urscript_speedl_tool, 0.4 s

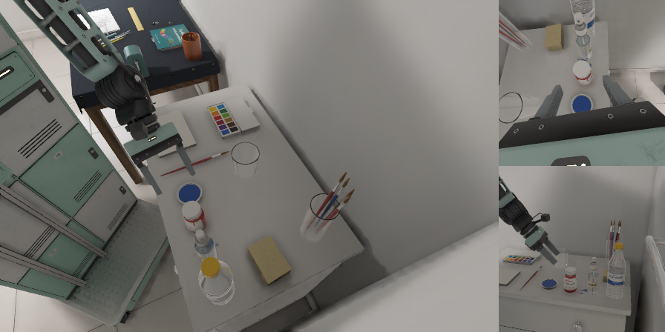R -171 499 317, 40 75 -52, -80 1 -60, 75. Camera 646, 1 81 58, 100 -1 0

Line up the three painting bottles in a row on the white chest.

speedl(in_tool([0.009, 0.000, -0.057, 0.00, 0.00, 0.00]), a=5)
rq_move(80)
